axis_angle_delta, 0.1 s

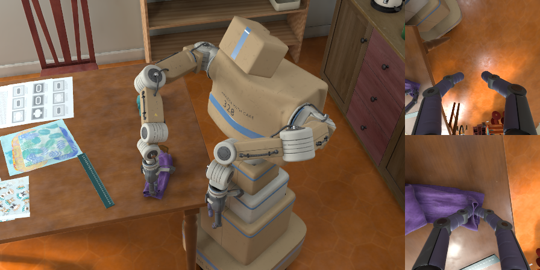R 453 -108 800, -2 2 -100, 77 64 0, 0, tips 0 -5 147, 0 10 148. L 449 206 936, 7 -3 -100, 49 87 1, 30, tips 0 24 146, 0 -23 147. Base. Camera 1100 829 2265, -48 -50 -72, -73 69 1

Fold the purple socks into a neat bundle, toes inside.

right position: 0.0 0.0 0.0; gripper: 0.5; thumb: 0.0 -1.6 -0.2; index: 0.0 0.8 -0.4
left position: 0.0 0.0 0.0; gripper: 3.0; thumb: 0.0 0.0 0.0; index: 0.0 -0.1 0.0
base: 0.0 0.0 0.0
